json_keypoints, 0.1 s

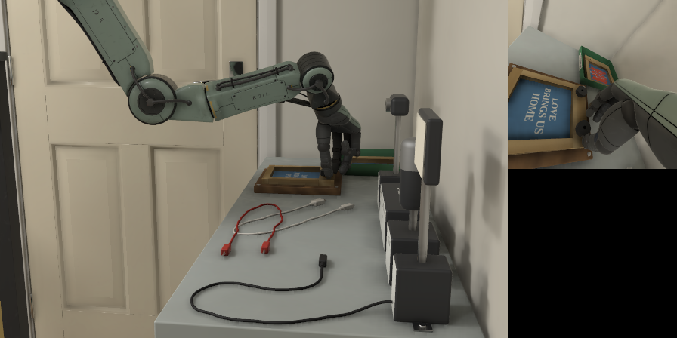R 620 -262 52, 0 0 -100, 96 28 0, 33, tips 15 28 149, 31 81 150, 8 80 149, -13 48 79. Base. Camera -397 -1312 373, 58 78 -22, 80 -60 -1
{"arm": {"points": [620.5, -261.6, 172.3, 594.5, -269.6, 52.4, 645.9, -254.6, 52.2], "thumb": [15.2, 28.1, 149.0], "index": [30.8, 81.0, 150.1], "middle": [8.4, 80.4, 149.4], "ring": [-13.5, 48.5, 79.4]}, "base": [0.0, 0.0, 0.000]}

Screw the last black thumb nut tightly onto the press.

{"arm": {"points": [604.4, -233.1, 172.3, 580.8, -241.0, 52.3, 628.8, -225.4, 52.4], "thumb": [20.5, 31.6, 148.2], "index": [30.7, 80.8, 149.7], "middle": [8.4, 80.5, 149.8], "ring": [-13.5, 48.5, 79.5]}}
